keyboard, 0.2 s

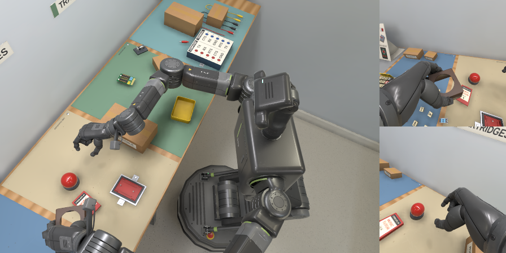R -265 909 410, -34 89 -29, -93 -29 21, 23, tips 15 19 125, 15 72 126, 6 43 74, -10 40 66, -21 39 60. L -240 841 153, -9 87 49, 98 -1 19, 72, tips 16 -5 124, 21 -92 125, 4 -92 125, -13 -93 122, -27 -91 109. Base. Camera 1041, 10 86 50, 99 -12 0

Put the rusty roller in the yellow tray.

R> d29 r2 w37 i4 q5 j1 x10 thumb 0 6 0 index 0 -1 0 L> x15
